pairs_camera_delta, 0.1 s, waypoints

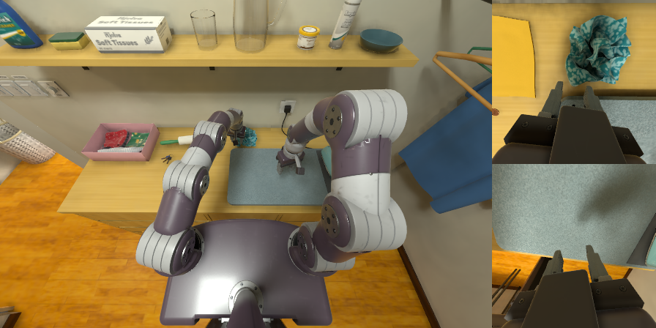R 173 22 722, 0 54 84, 94 -29 18, 46. L -51 -139 955, 0 35 94, 98 18 -6, 42. Base. Head 0 57. Camera 1678, 0 -54 -84

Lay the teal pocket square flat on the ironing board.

R: position x=+1 y=+0 z=+0 rotation rx=+0.0 ry=+0.1 rz=+0.3 | L: position x=+0 y=+4 z=+7 rotation rx=-0.1 ry=-2.5 rz=-6.7 | base forward=+0 left=+0 turn_left=+0.0 | head pan=+0.1 tilt=-0.2
